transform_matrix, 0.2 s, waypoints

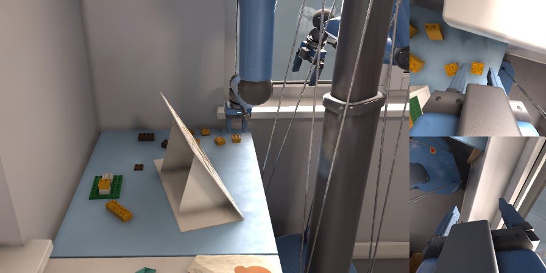R 261 -173 993, 24 6 -97, 97 -7 23, 94. L 354 69 795, 26 -13 -96, -45 -89 0, 48. Base. Camera -887 974 1570, 75 -46 -47, -53 -85 -1
right matrix: 0.057 0.969 0.239 0.261 0.996 -0.072 0.055 -0.173 0.071 0.235 -0.969 0.993; gripper: 0.094
left matrix: 0.853 -0.452 0.262 0.354 -0.432 -0.892 -0.130 0.069 0.292 -0.002 -0.956 0.795; gripper: 0.048
base: 0.000 0.000 0.000

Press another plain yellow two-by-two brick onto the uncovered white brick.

left matrix: 0.853 -0.452 0.262 0.353 -0.433 -0.892 -0.131 0.069 0.293 -0.002 -0.956 0.775
